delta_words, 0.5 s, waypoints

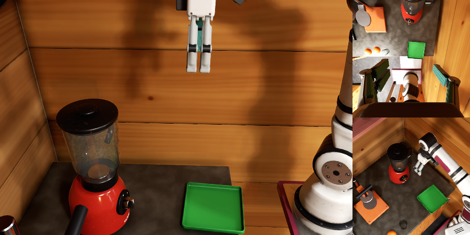R 45 264 643, -1 100 0, 5 0 100, 101. Camera 782, 0 54 84, 100 0 0

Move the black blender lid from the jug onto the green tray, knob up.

R left 105 down 59 away 10 cw 1 tipleft 1 close 10
